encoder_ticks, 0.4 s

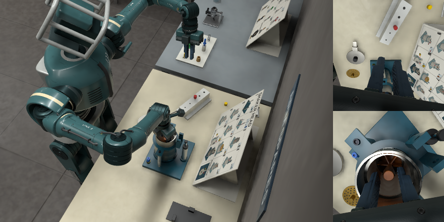R joints 104 14 -116 107 -89 56 30, 394 15 1003, 9 15 -98, 88 -48 0, 30. L joints 108 88 -89 120 -74 92 -64, 361 354 1166, 15 -22 -96, 98 -11 18, 15. Torso joints 495. Base. Camera 680 -784 2294, -21 57 -79, 92 38 3
3227,2211,729,3269,1037,2688,2389,30,3282,3053,1031,3410,1206,3094,1321,15,495,0,0,2048

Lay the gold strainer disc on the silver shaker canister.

3286,2235,791,3281,1118,2751,2357,30,3282,3053,1031,3410,1206,3094,1321,15,495,0,0,2048
